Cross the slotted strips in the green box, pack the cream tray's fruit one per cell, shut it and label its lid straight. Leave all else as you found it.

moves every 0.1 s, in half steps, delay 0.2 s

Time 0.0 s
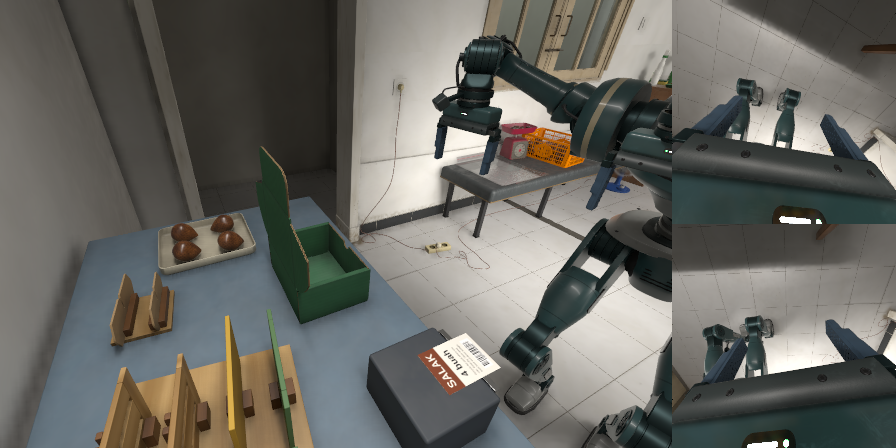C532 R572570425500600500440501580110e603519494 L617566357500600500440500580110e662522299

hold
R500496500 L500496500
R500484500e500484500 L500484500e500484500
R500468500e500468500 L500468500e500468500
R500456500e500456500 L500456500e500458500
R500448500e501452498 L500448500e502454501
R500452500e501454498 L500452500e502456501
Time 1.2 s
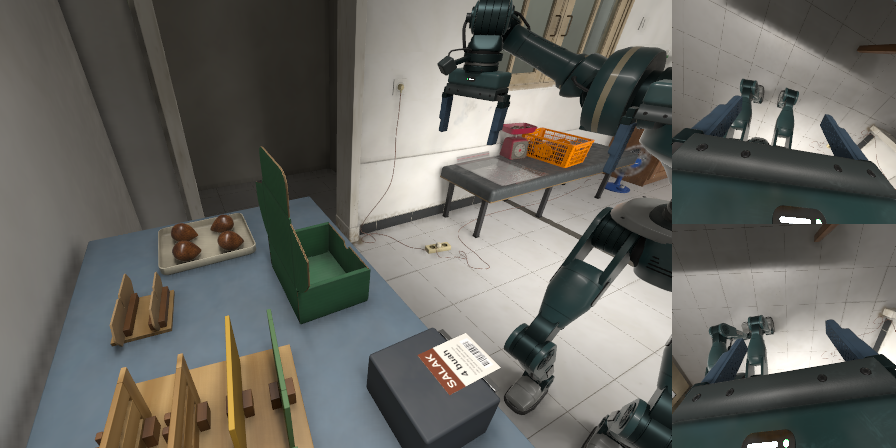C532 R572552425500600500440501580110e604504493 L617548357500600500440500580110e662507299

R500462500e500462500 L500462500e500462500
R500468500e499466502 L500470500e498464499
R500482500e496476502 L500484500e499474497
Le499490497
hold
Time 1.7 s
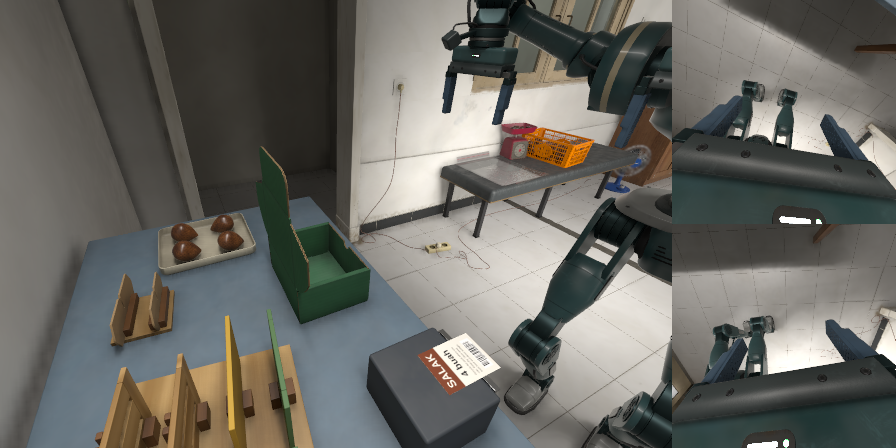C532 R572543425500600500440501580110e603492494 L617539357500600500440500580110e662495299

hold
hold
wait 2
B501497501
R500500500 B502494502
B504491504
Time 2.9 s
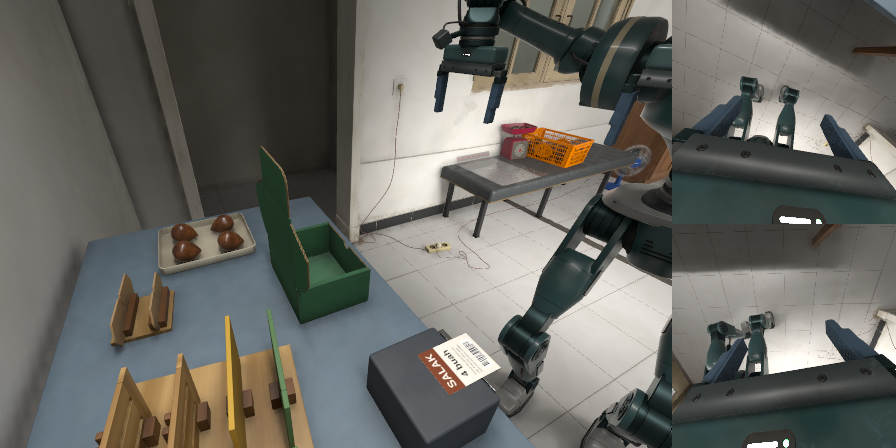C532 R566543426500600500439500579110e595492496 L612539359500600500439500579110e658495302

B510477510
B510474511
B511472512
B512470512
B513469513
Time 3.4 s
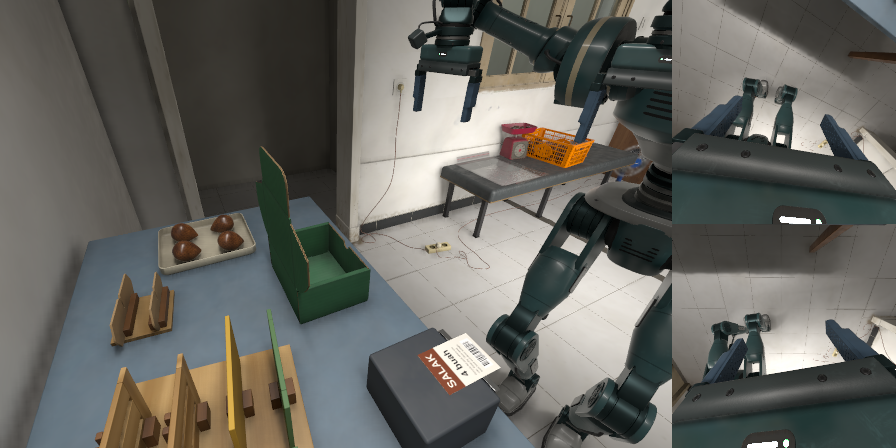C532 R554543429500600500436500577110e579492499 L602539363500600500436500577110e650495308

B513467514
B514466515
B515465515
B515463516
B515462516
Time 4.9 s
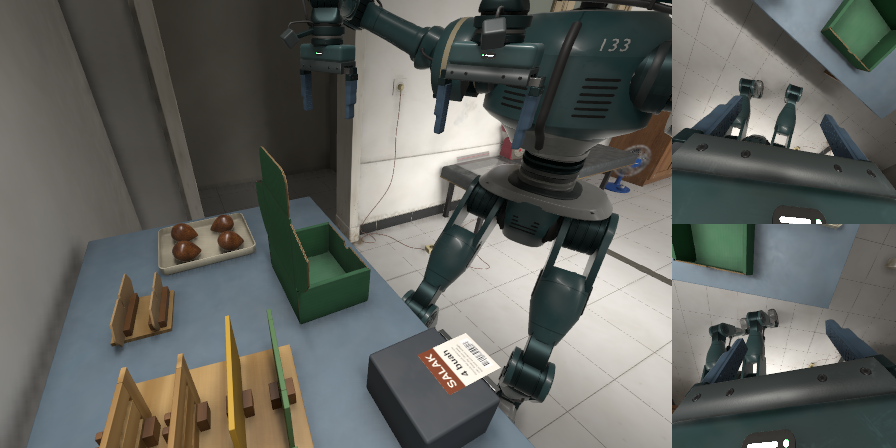C532 R495543432501600500424501564110e510492506 L554539376500600500423500564110e611495329

B515464516
B514465515
B513467514
B513469513
B513470512
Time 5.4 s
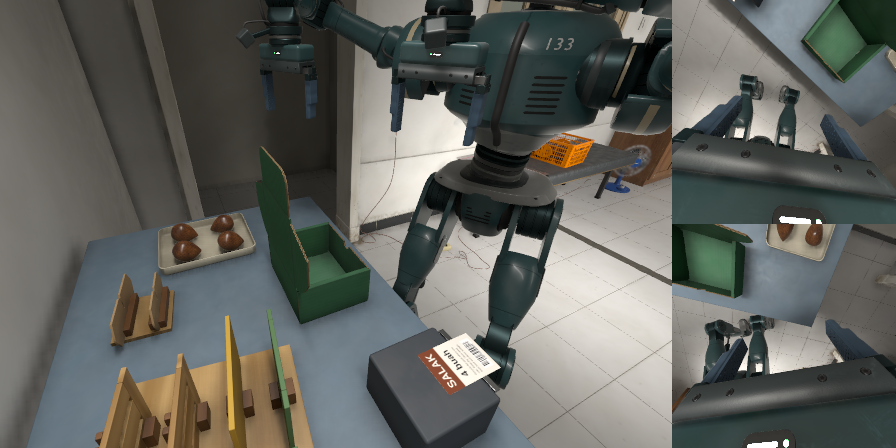C532 R475543431501600500420501560110e485492506 L537539378500600500420500560110e597495335

B511472512
B510474511
B510476510
B509479509
B508481509
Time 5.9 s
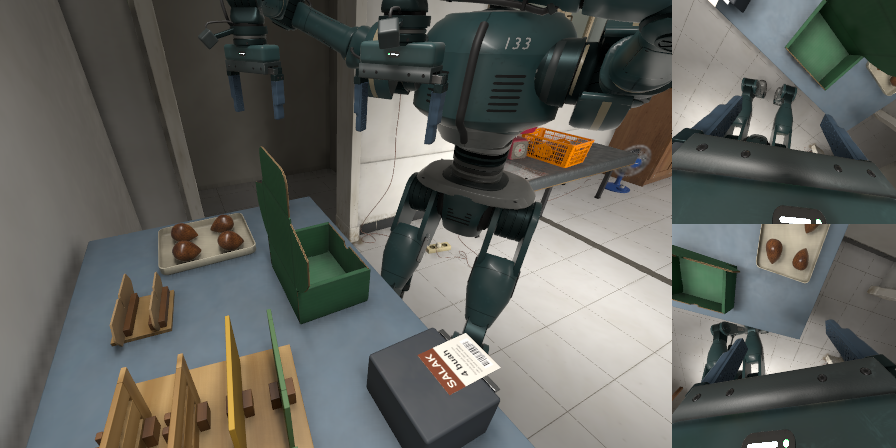C532 R459543430501600500417501556110e466492504 L523539380500600500417500556110e585495340

B506483507
B505486506
B505489505
B504491504
B502494502
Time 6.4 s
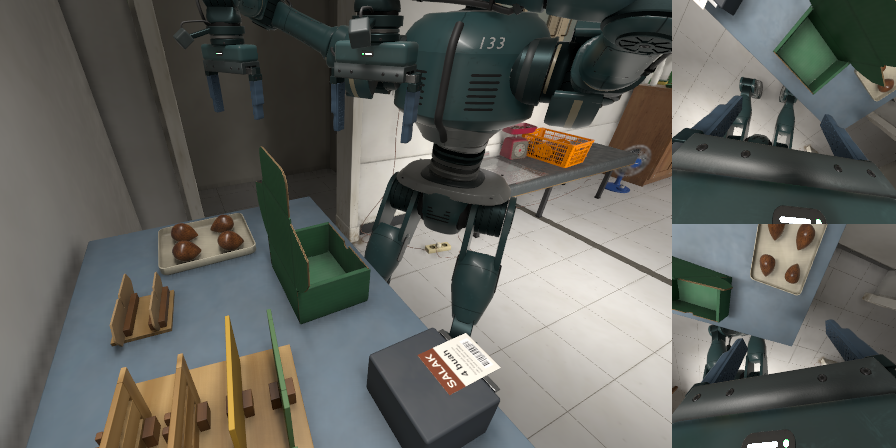C532 R448543428501600500415501553110e452492503 L514539380500600500415500553110e577495342

B501497501
hold
hold
hold
hold
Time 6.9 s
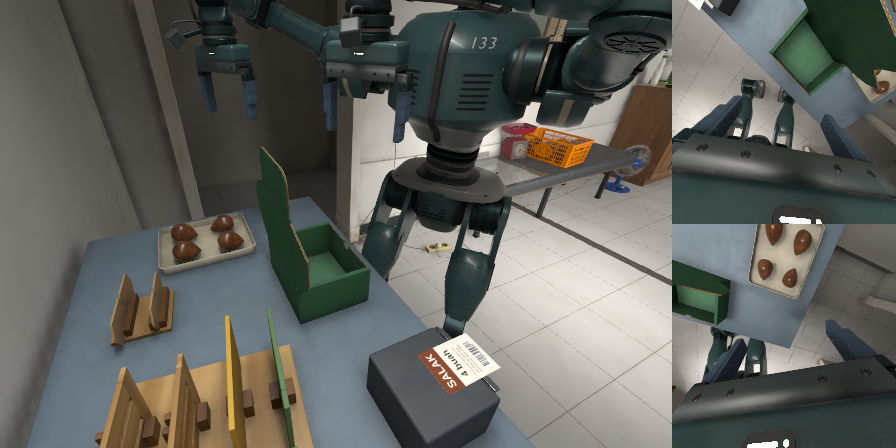C532 R446543428501600500415501553110e450492503 L513539380500600500415500553110e576495342

R497504501497500498460 L495496525518488505460
R494510501491500496460 L491490549539476510460
R493514500486500493460 L487480566554468510460
R493516500484500492460 L485470569559464509460
R492514502486500493460e493572517 L481460560556464506460
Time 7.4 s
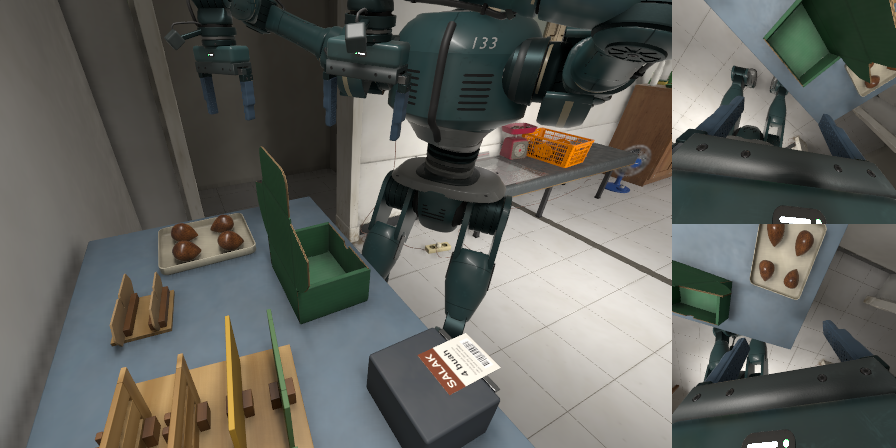C532 R445544428502600496415503553099e450496504 L512538385496599514411490544101e577498341

R493514500488500492460 L482456548553466504466
R494512501488500492460 L484452542551466503500
R493516500486500493465 L478434540560460500500
R490518501481500492500 L468412536573450496500e527532485
R486522495478498490500 L462398520582444493500e529530486
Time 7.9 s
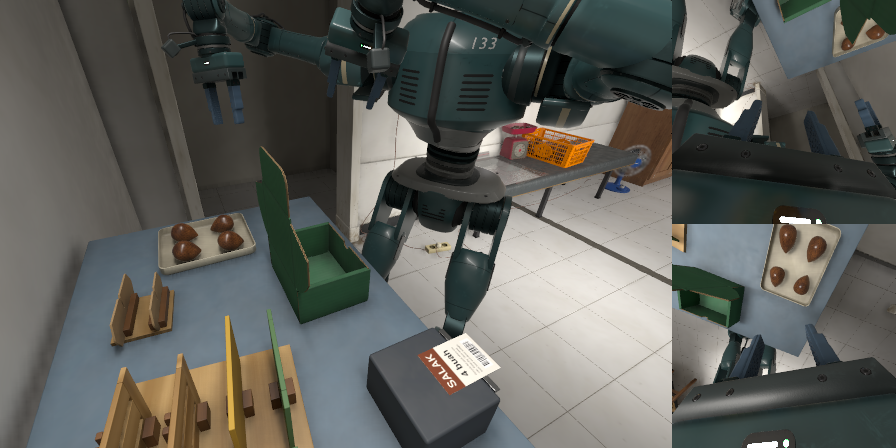C532 R443548428510598482416518551049e451505511 L506526401477577560404473498051e582510336

R485524487477496492500 L461390500584444489500e531528487
R484526477480492494500 L461390476585446485500e532524488
R484528470481490497500 L461392454587448482500e534518489
R483528457483488500500 L462400431588448480500e541508489
R484530446483484503500 L464412413588448480500e548496489
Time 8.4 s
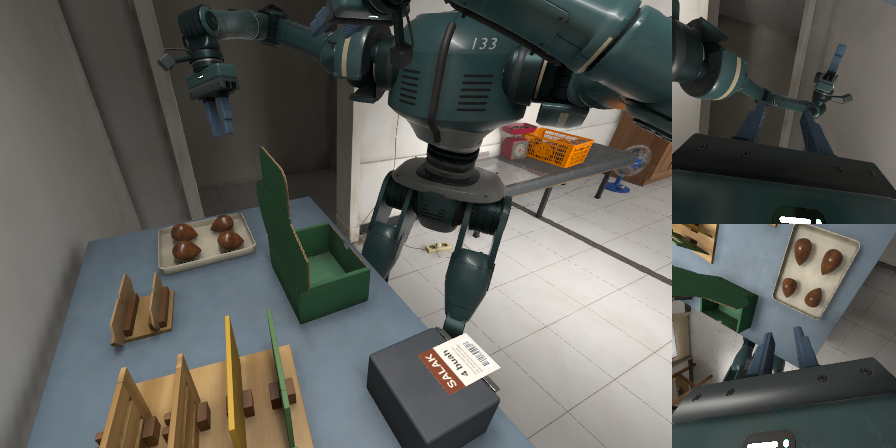C532 R440553425518592466416533544028e455503515 L497501403447530579417502444049e589515333

R484530438487482505500 L470426398588450480500e554482491
R485528437489482509500 L476440385589452478500e559464494
R486526435492482512500 L483460371589454478500e565444500
R487526433492482512500 L491476363589454478500
R487526433492480512500 L500498357591454477500
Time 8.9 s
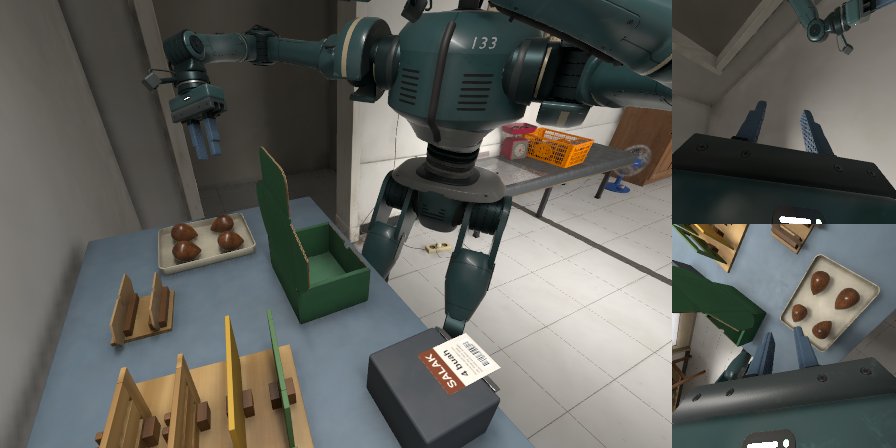C532 R435561410521587456410535526028e447517506 L489478379415487552454567442049e602512330

R486526435492480512500 L511518358589454478500
R486526435492482512500 L525540360588454477500e555420530
R486526435492482512500 L536556365588454477500
R486524435492482512500 L548572378588452477500
R485526432492482512500 L558592389589450475500
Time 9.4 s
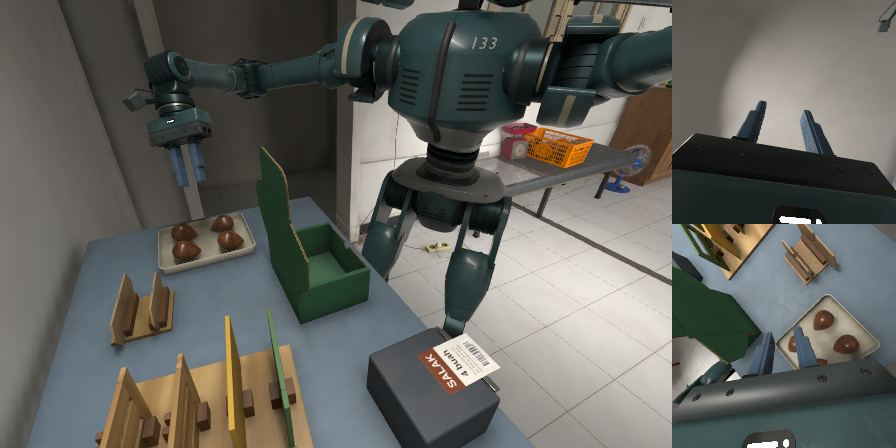C532 R431568392520586453404526507028e441536489 L490480342401485497485599504049e618493335

R486526435492480512500 L571604406587450474500
R488528436492480512500 L583614423584450475500
R487526441492482512500 L591612448578450473500e512434554
R488528446491484510500 L593606469573452474500e512456539
R486530452491484510500 L597602488568452474500e529508503
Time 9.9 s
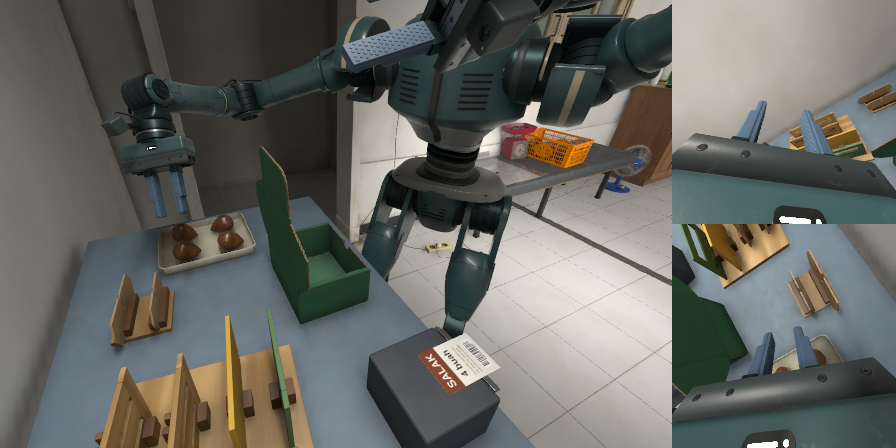C532 R427576373521584450402515485028e441546468 L510508312417532455483563576049e628473348

R488536453493484510500 L608608505571452470500e543556471
R490540457493484510500 L614604521570454468500e548576465
R492540466493486510500 L614590536564456466500e542570473
R491534474494488508500 L607570545556462468500
R492526483497492505500 L594552547546468471500
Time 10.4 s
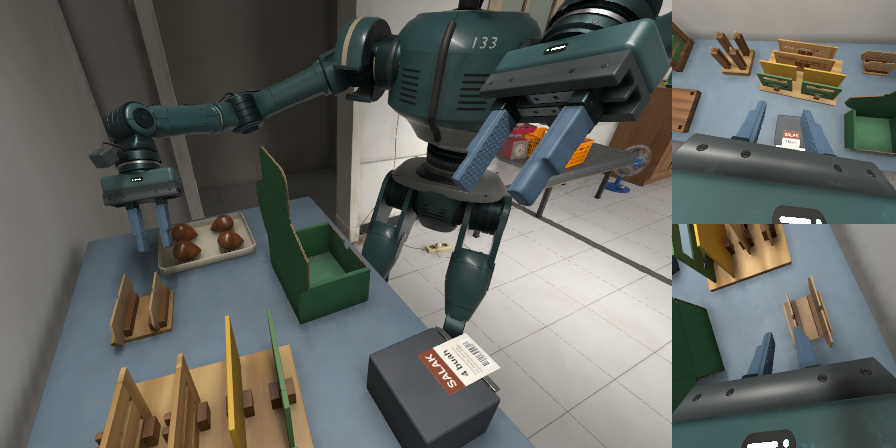C532 R424586360521583447405505469028e443550457 L539535312452579462455515588049e639484344

R495518489498494503500 L569534537533476476500
L535516519516488487500
hold
R500500500
hold
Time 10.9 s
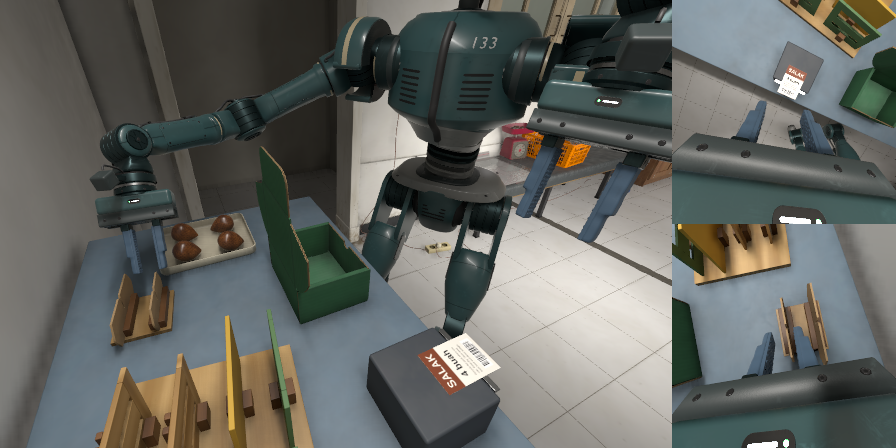C532 R423591357521582447407500463028e444552453 L557545321475595481438500579049e643487345

hold
R502516489
R506532477
R510542468
R510542468
R508538474
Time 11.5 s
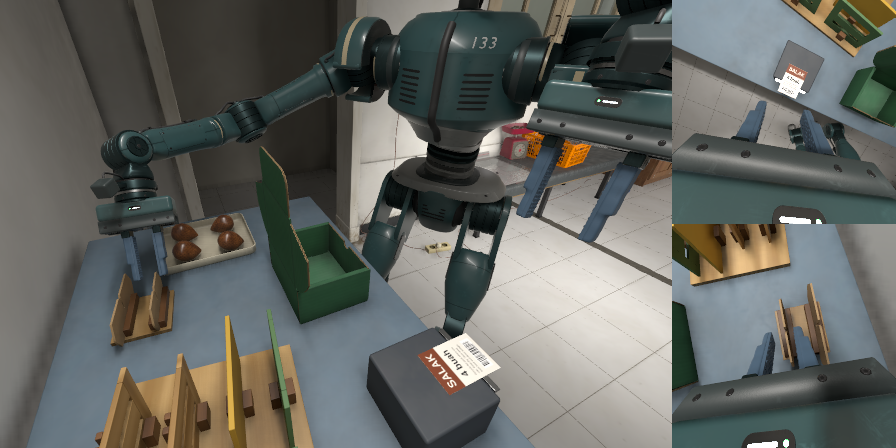C532 R424595354521582447407500464028e446554449 L557545321475595481438500579049e643487344

R506528480
R504516491
hold
hold
R500500500500502500472
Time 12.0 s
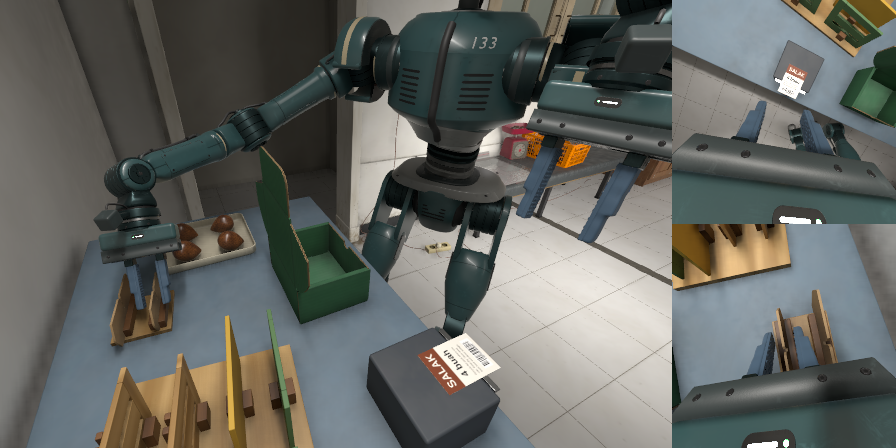C532 R425603348521582447407500464028e449555444 L557545321475595481439500579049e643487344

hold
hold
hold
hold
hold
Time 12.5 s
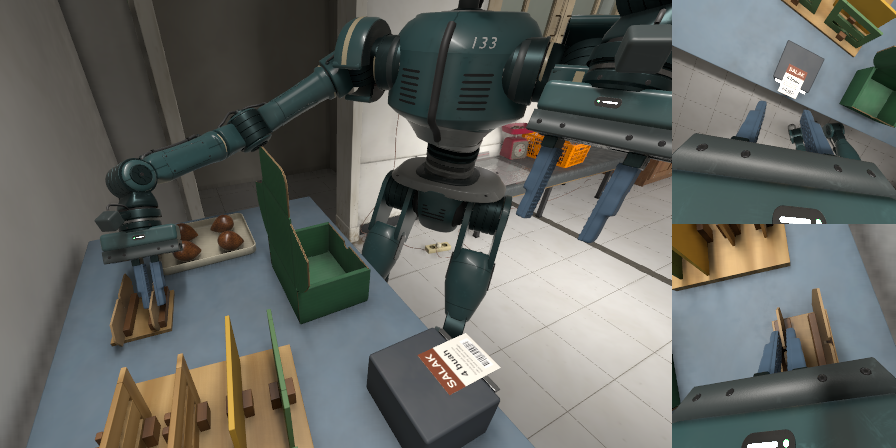C532 R425603348521582447406500465005e449556444 L557545321475595481439500579049e643487344

hold
hold
R500476500 L492496504507496507500
R501452498 L483490510514494514500
R509434497498502496500 L473484515522490525500
R520428492498506489500 L464480521529488532500e514518500
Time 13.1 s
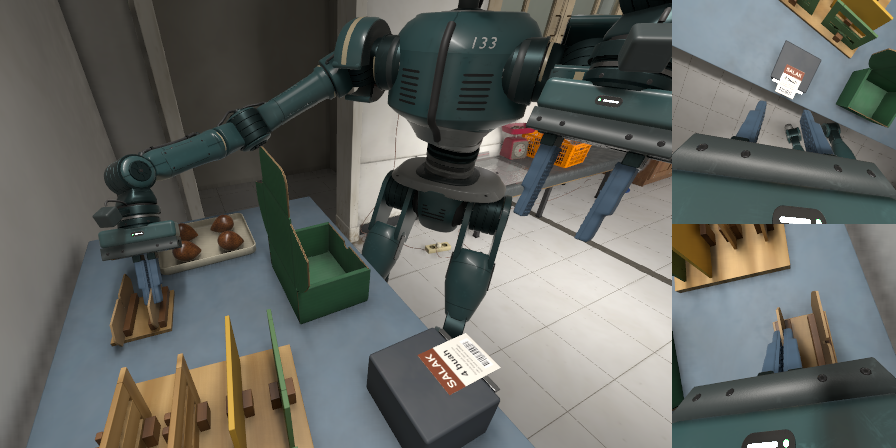C532 R425599348520582446406500465002e448555445 L555544321472595484437495578049e643488344

R537416484496510478500 L460476524533486537500e517522500
R553408478494516469500 L460474524535484538500e520526499
R563406475493518464500 L460472524535484538500e517524500
R566406474493518464500 L459472521533486537500
R567408475492520461500 L459470521532486538500
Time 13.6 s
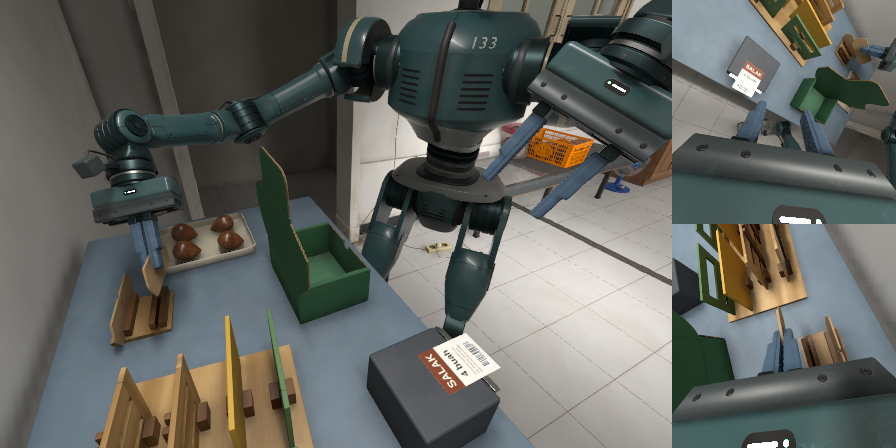C532 R435578345529575441405516474002e446551445 L546538327445584504436455562049e647493344

R569410476491520460500e498498499 L461470522534484540500
R572412476490520457500 L461470522535486538500
R573412477491522456500 L461470519535486538500
R579416479490522454500 L464470517531486536500
R584418479489524452500 L470472516529488532500
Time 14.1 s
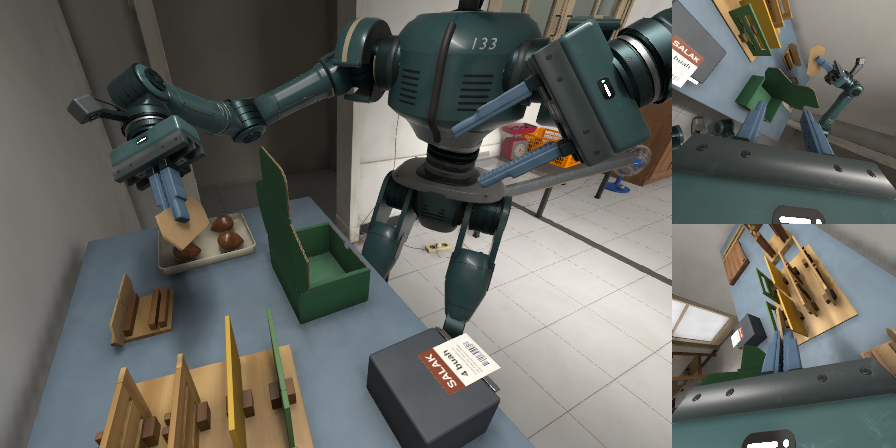C532 R453553338542557429414549488002e446550445 L535530333419556517452419534049e651501343

R586424480489524449500 L477478513522490525500
R589432483487524448500 L483486508515494517500
R592442485487526448500
R594452489488524446500
R599468492488522446500
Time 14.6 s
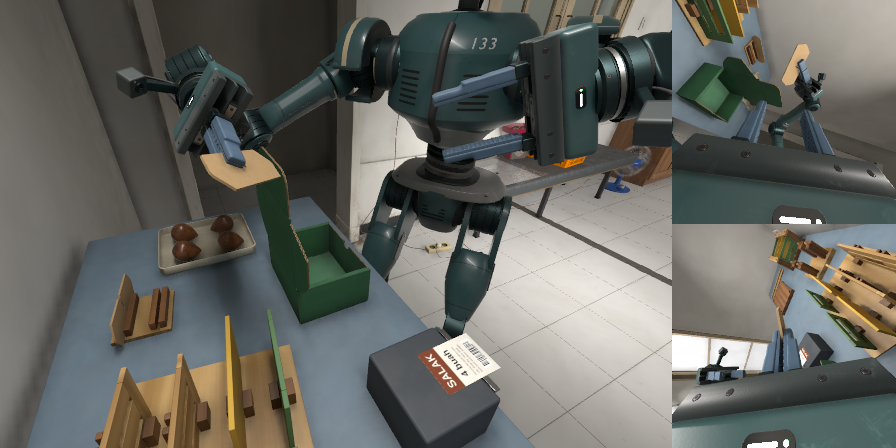C532 R479531333543525414447585498002e450558443 L528524336407532518470405512049e652508342

R601484493488520446500
R598506494490516447500
R587524493492514451500
R558532493495510461500
R532530492498504474500
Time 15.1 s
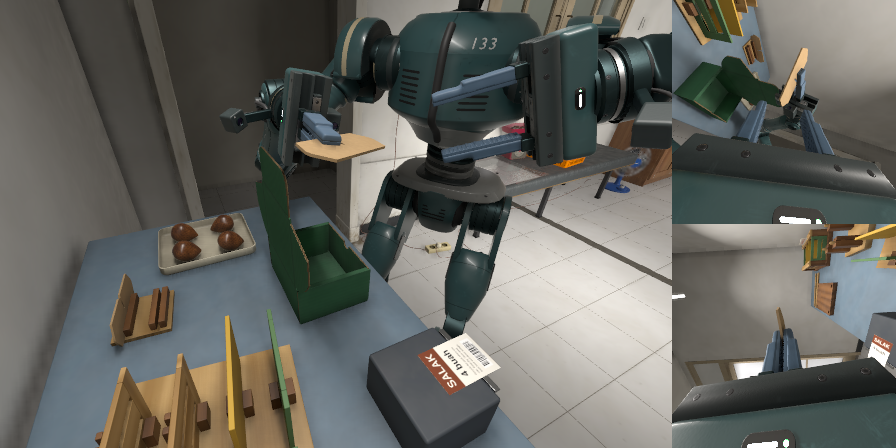C532 R505529331533497406492600495002e471578439 L528524336407532518470405512049e652508342

R513518495499500487500
hold
hold
hold
L497506501503500507500
R500502500 L496514502504500515500
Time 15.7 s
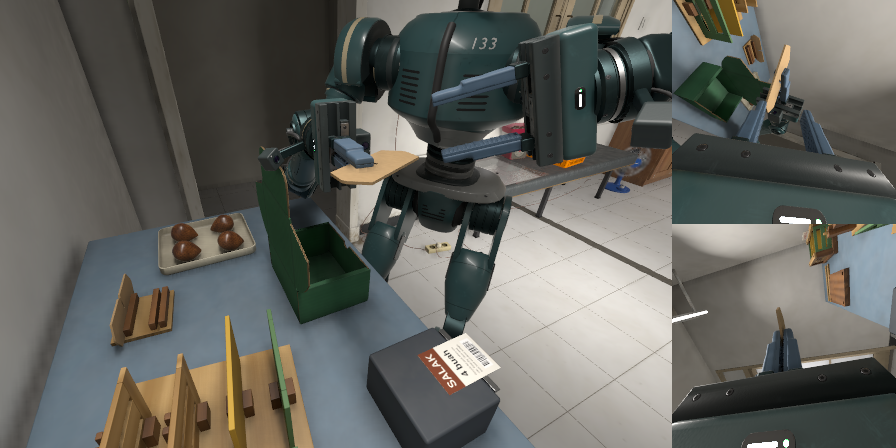C532 R509533330531492405505600493002e479584439 L528524336407532519470405512049e652508342

L494524501504500522500
Re500498500 L493528500505502525500e502572497
L493526500505502525500e498576499
L491522499505500521480e496564499
L479516503503500514500e483548493
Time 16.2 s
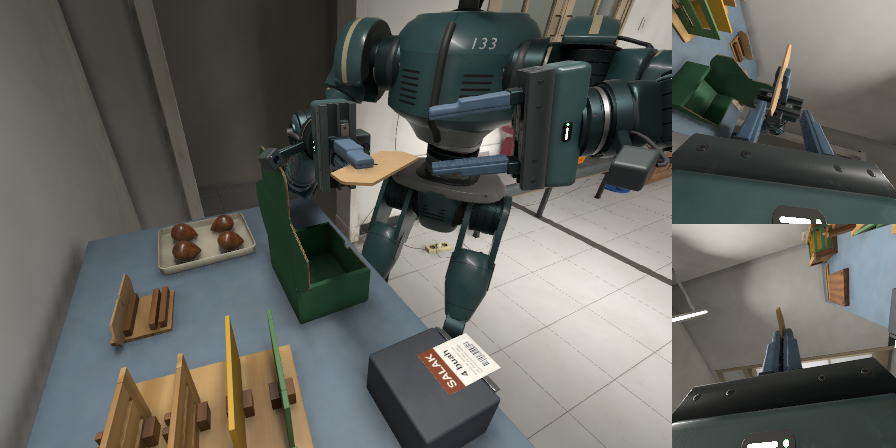C532 R509533330531492405505600493002e479584440 L527529336403515520486401509049e653522342

L469510506500500507500e476534489
L466506508501500503500e473522487
L471502507e475512488
L483500503
hold
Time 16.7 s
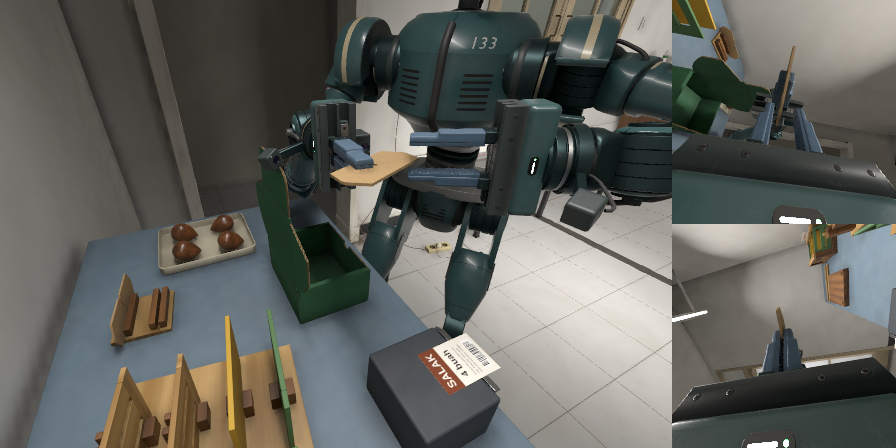C532 R509533330531492405505600493002e479584440 L520532337402506520495400507029e647531339

hold
L500500500500500500472
hold
hold
hold
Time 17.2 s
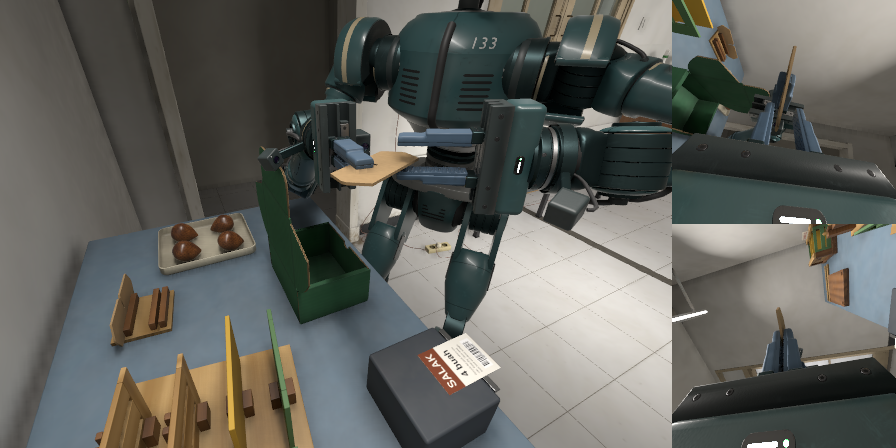C532 R509533330531492405505600493002e479584440 L519532337402506520495400507023e646531339

hold
hold
hold
hold
hold
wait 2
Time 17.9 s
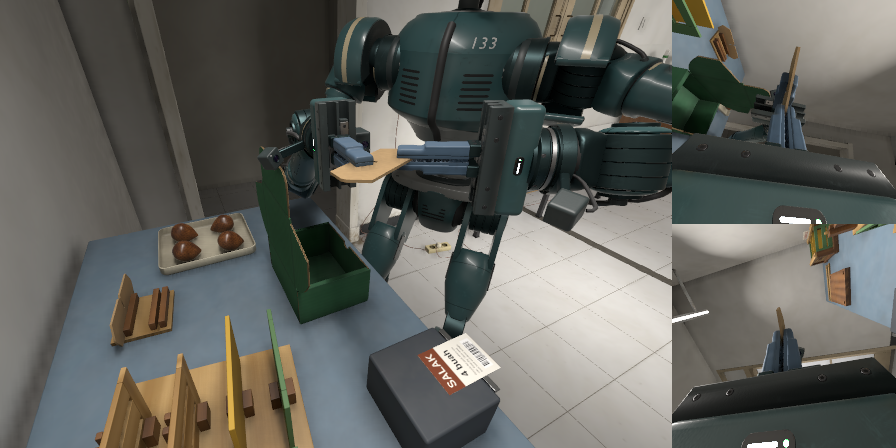C532 R509532330531492405505600493002e479584439 L519532337402507520495400507002e646531339

hold
R500500500500500500500
hold
L500498500
hold
R500500500500500500500
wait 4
R500500500500500500526
hold
R500500500
hold
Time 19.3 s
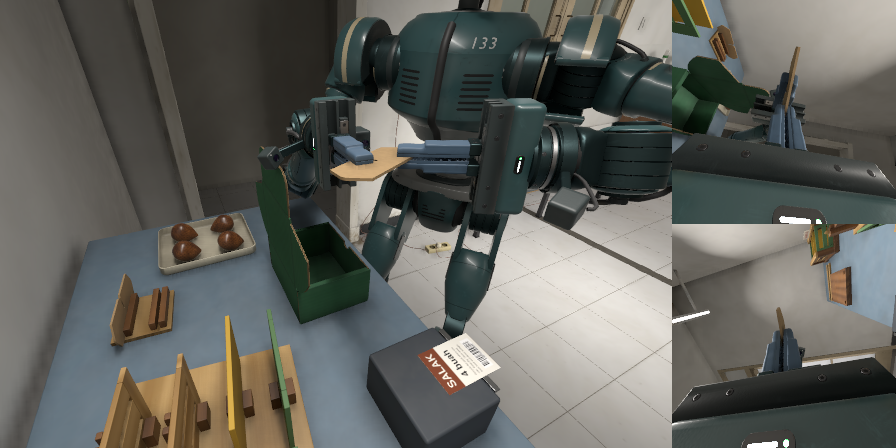C532 R509532330531491405506600493005e479584439 L519532337402506520495400507002e646530339

hold
hold
R498504511501500503500
R490508529
R479504549504500505500
